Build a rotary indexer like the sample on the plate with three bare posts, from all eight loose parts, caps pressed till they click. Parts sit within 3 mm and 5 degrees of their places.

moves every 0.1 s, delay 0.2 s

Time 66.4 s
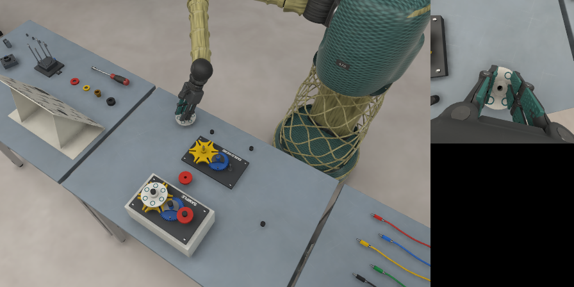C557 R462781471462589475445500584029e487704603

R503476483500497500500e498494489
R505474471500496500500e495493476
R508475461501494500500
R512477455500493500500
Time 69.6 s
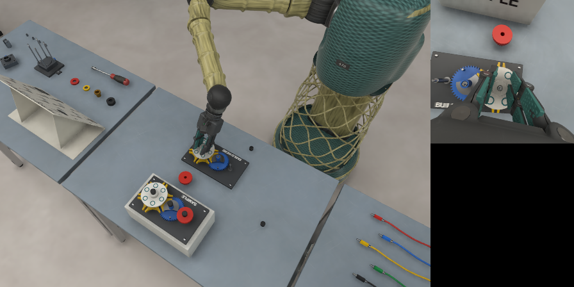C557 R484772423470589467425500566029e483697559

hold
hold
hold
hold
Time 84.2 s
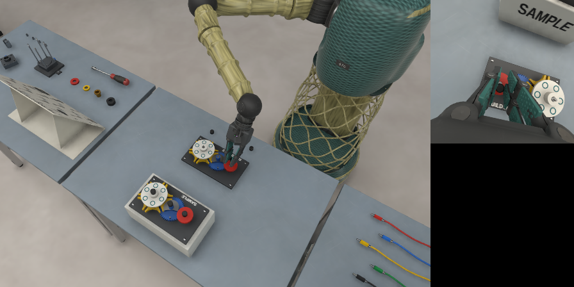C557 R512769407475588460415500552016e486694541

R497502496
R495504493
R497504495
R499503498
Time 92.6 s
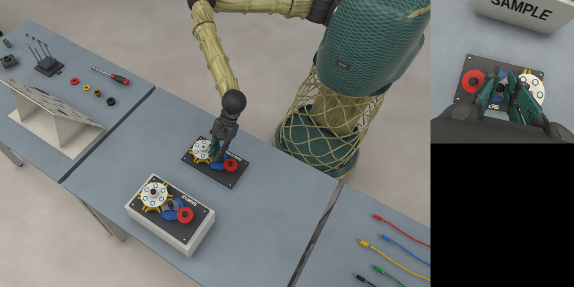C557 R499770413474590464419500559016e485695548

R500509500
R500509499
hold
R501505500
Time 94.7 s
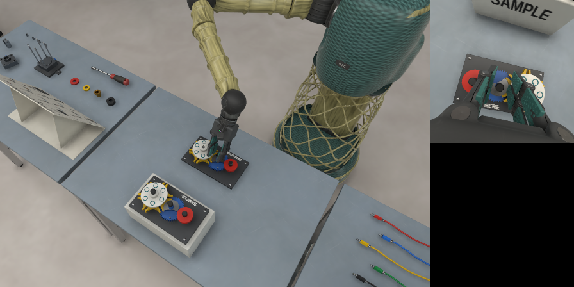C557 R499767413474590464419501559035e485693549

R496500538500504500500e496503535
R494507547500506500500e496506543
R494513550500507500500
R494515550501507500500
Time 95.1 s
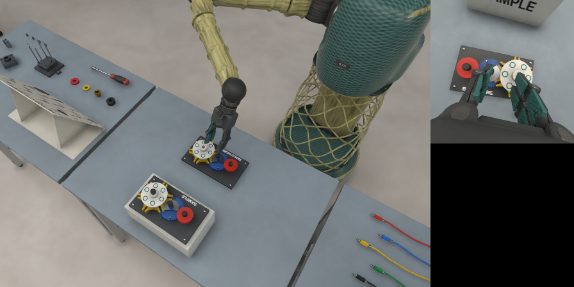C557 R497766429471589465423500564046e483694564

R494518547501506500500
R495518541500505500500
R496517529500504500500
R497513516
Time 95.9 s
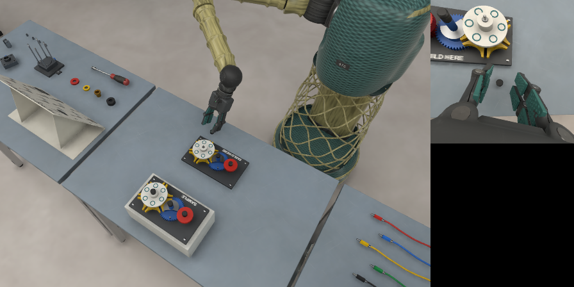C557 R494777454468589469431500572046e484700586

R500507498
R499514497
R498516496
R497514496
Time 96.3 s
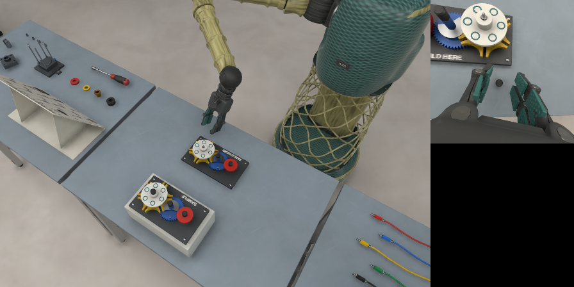C557 R493780453468589469431500572046e484701585

R498512498500500500500e499508497
R499509499
R500505499
hold
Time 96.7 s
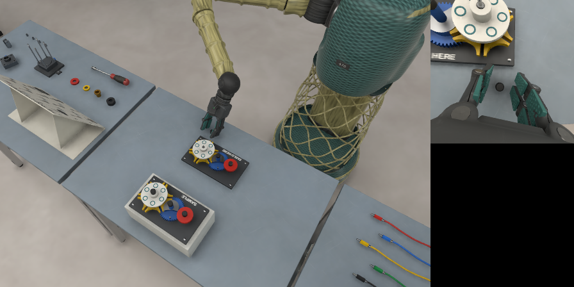C557 R492786452468589469431500572046e483704584

hold
R500500500500500500460
R500500500500500500460
R500500499500500500460
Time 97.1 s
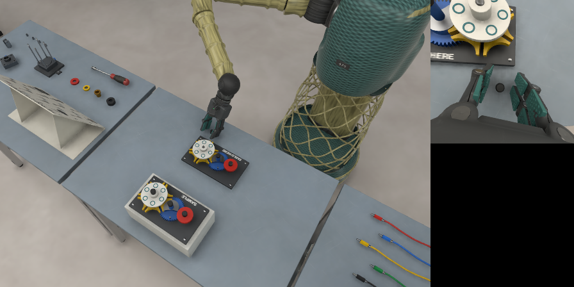C557 R492786452468589469431500572045e483704584

R500500499500500500474
hold
hold
R501500500
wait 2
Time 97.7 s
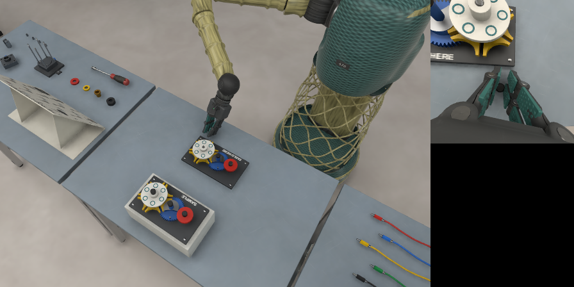C557 R492786452468589469431500572016e483704583

R500491499
R500481496
R498471486500499500500
R495467475500497500500
R494468465501496500500
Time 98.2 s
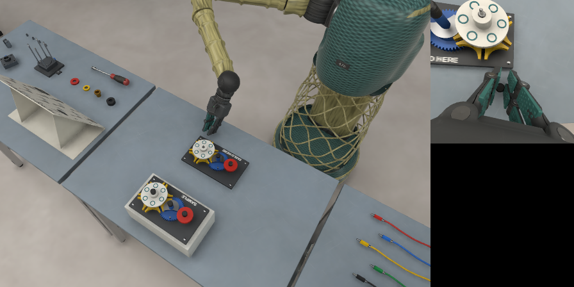C557 R491779450468589468430500572016e483701582

R492471460500496500500
R492476459500497500500e500492468
R492481463499497500500
R494490472
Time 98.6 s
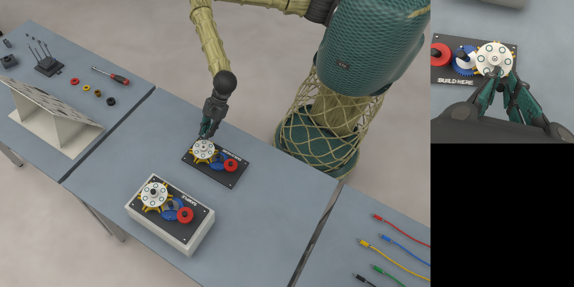C557 R488766433470590468427500568016e483695569

R496498482
R499500491
hold
hold
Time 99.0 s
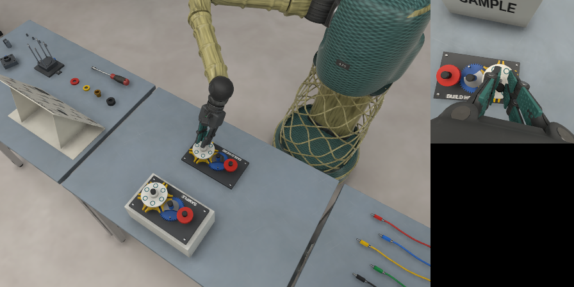C557 R486764424471590467425500567016e484694561

R500500501
hold
hold
R497502496
R495505494
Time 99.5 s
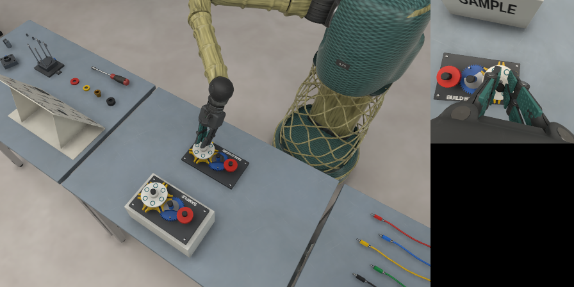C557 R486764424471589466425501567016e484694562

R496506495
R498504498
R500503500
R501504500
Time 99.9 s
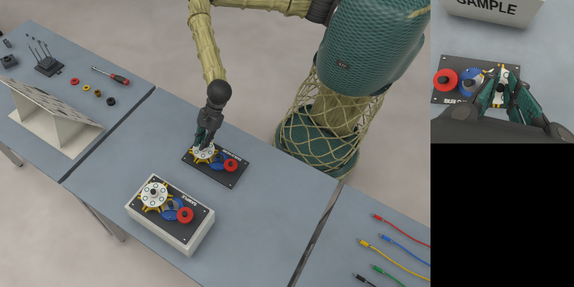C557 R484766423471590467425501567016e484694560

R501506500
R501506500
R501506500
R501507500
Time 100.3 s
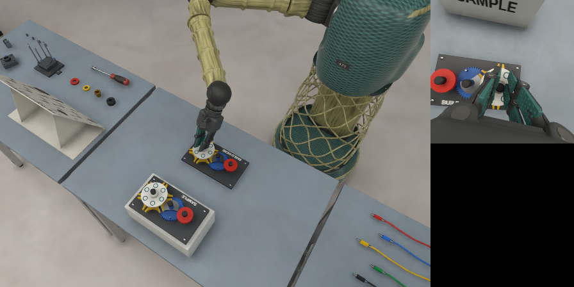C557 R484768423471590466425500567016e483695560

hold
hold
R500501500
R500497500
R501496500
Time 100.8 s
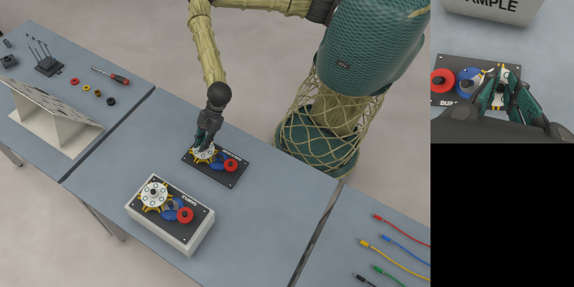C557 R484769423470589466425500567016e483695560

hold
hold
R501496500500499500514
hold
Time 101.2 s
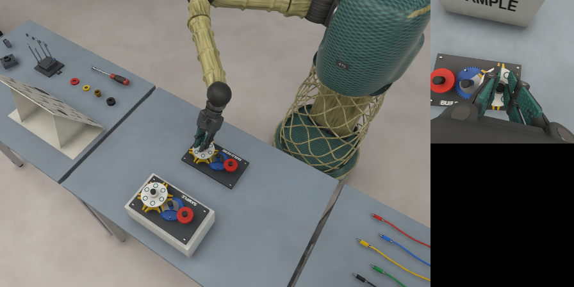C557 R484769423470589466425500567016e483695560

hold
hold
hold
hold
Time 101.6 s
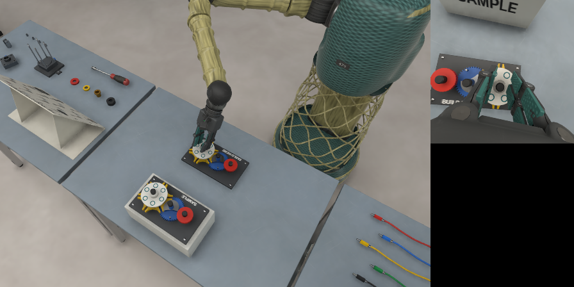C557 R484768423471589466425500566030e483695560

hold
R501490500
R502478502501500500540
R507466508501500500540
R513459514500500500540e502486515
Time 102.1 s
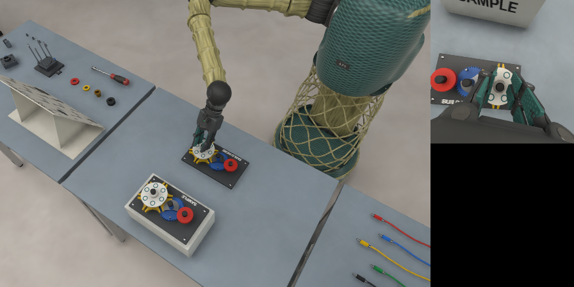C557 R484765423471589466425500566030e484693561

R515457517500500500540e502487518
R515460517500500500540
R513470513
R509479509
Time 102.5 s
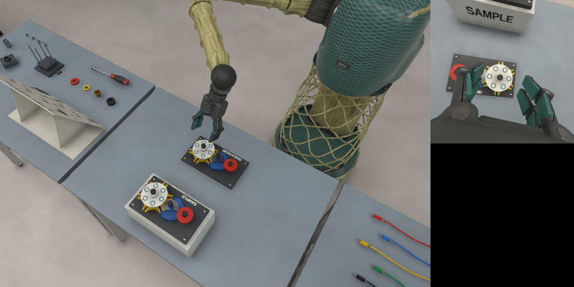C557 R489748429471589466425500566095e485686568

R504490504
R501497501
hold
hold
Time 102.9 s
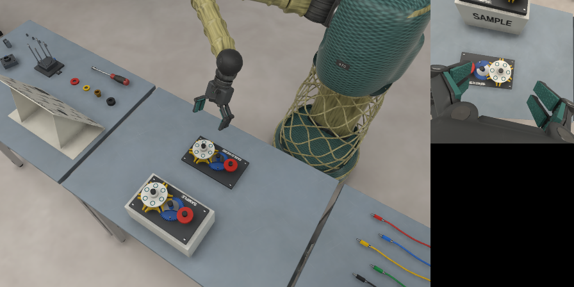C557 R492740432471589466425500566112e485684570

hold
hold
hold
hold
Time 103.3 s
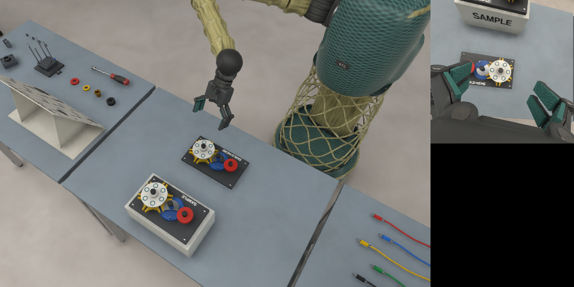C557 R492740432471590466425500566112e485684570

hold
hold
hold
hold
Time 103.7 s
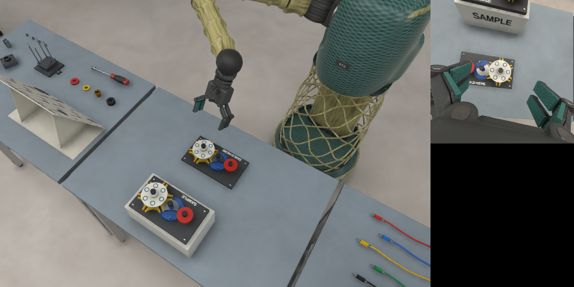C557 R492740432471590466425500566112e485684570

done
